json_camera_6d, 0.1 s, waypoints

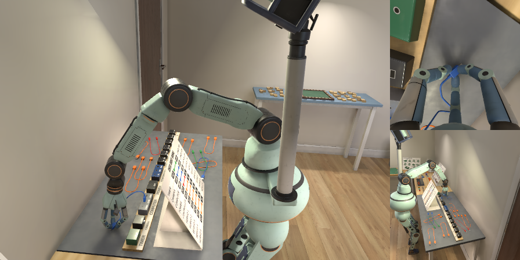R -322 372 1148, -12 94 31, -97 -17 15, 14, tips 0 -16 146, 13 7 145, -13 8 146. Base. Camera 843, 4 -91 -41
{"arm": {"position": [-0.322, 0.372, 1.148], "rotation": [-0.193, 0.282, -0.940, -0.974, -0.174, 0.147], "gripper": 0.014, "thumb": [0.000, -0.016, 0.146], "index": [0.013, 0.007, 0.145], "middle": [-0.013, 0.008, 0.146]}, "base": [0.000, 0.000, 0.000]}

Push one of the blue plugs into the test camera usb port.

{"arm": {"position": [-0.322, 0.357, 1.141], "rotation": [-0.192, 0.283, -0.940, -0.974, -0.173, 0.147], "gripper": 0.001, "thumb": [0.000, -0.010, 0.143], "index": [0.006, 0.003, 0.142], "middle": [-0.004, 0.002, 0.141]}, "base": [0.000, 0.000, -0.001]}
